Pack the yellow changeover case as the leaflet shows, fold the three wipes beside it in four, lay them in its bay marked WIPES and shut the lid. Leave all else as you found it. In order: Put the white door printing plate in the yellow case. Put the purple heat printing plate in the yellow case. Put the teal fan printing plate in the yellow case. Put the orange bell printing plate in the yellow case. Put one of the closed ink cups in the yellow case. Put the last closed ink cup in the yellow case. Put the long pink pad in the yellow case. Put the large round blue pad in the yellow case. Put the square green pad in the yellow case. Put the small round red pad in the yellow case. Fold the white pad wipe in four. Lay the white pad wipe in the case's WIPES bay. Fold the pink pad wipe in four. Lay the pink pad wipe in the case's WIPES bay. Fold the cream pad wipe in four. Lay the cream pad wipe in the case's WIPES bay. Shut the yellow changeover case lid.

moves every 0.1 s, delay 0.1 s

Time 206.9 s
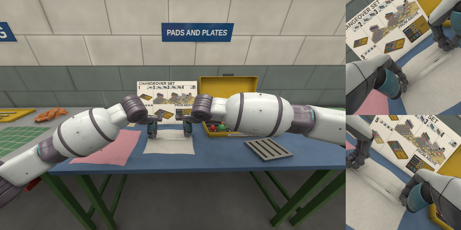C528 R522603382500600498489502599000t519560649i529569654m506574651e628544305 L472604380500600499490499401000t522446650i531431654m506436651e374582297

R500487500t502490504i501498500m500503503 L500486500i498516493
R500489500t502492505i499496501m500500503 L500488500t503482493m501503498
R500491500i499496500 L500491500
R500495500m500496501 L500495500e498494501
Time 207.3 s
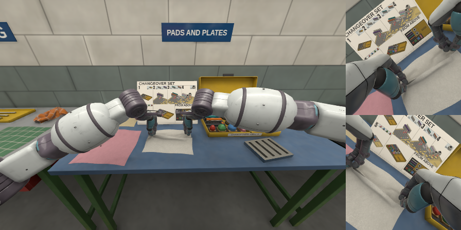C528 R522599382500600498489502599000t520552653i530567656m506575655e629542305 L472599380500600499490499401000t521445650i531431654m506436652e375580298

Rt501500500i500497499m500495500 Lm500504498e498496500
Rm500495500 Li499517493
R500500500m500494500
Rm500495500
